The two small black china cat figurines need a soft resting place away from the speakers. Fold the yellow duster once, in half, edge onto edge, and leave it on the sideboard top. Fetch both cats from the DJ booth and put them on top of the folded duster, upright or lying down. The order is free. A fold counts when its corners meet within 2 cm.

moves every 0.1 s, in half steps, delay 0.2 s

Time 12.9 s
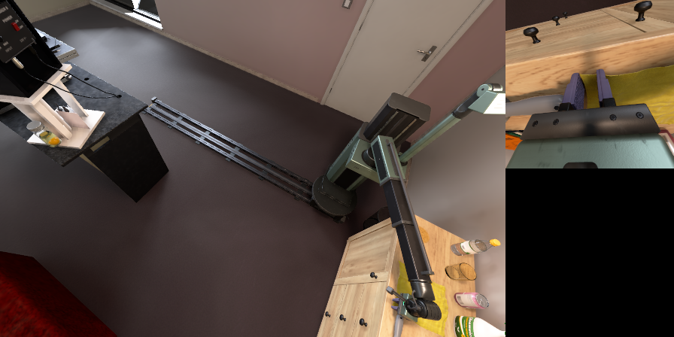C558 R699788238502600503551496586024e701739261

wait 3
R500500500500500500492
R500500500500500500490
R500500500500500500490
hold
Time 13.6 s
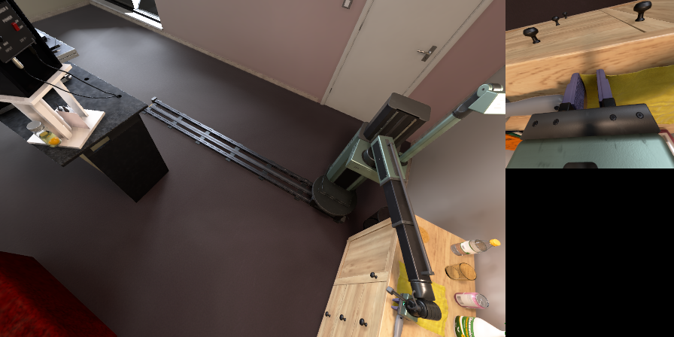C558 R699788238502600503551496586024e701739261

R500500500500500500490
R501502498500500500493
R501500498500500500493
R498500499500500500493
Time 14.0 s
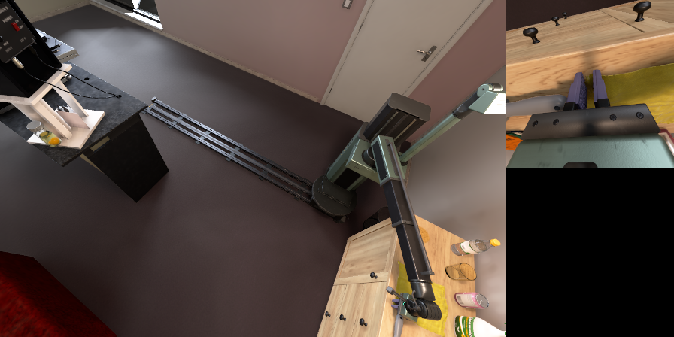C558 R699788238502600504551496586014e701739261

R498502499
hold
hold
hold
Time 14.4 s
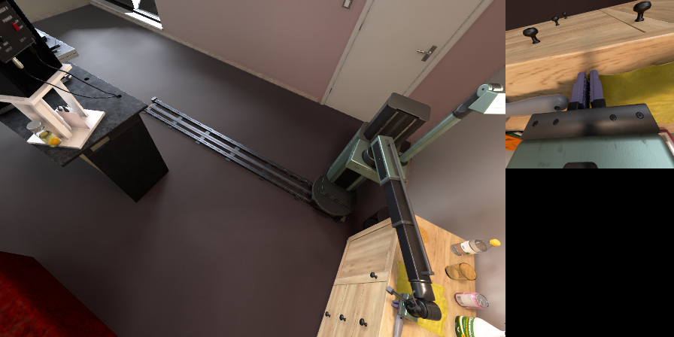C558 R699788238502600504551496586006e701739261

hold
R500496500
R500486500e501484503
R500476500e502476501
R500476500e500476500
hold
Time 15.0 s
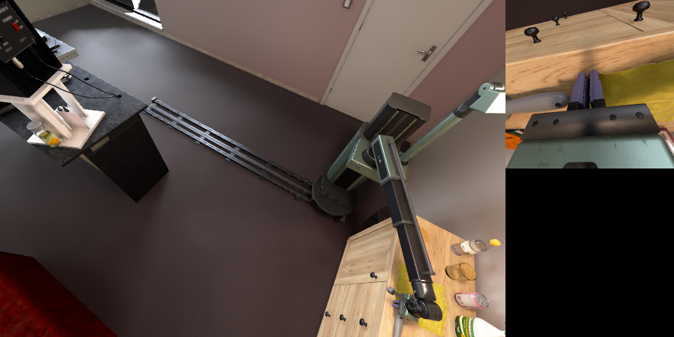C558 R699786238502600504551496586006e701738261

hold
R500500500
hold
hold
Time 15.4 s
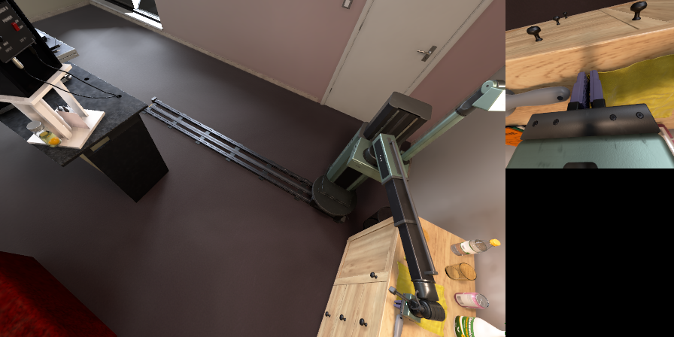C558 R699783238502600504551496586006e701735261

R508500501492506509500
R517500507486512518500
R521496511483516523500
R520494509480516526500
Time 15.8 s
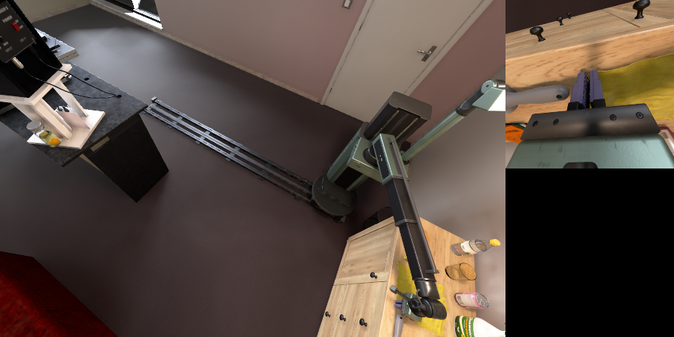C558 R699783238499600501553499585006e703734262

R522490509480516526500
R522488509480518526500
R522484509480518526500
R524480510481516524500
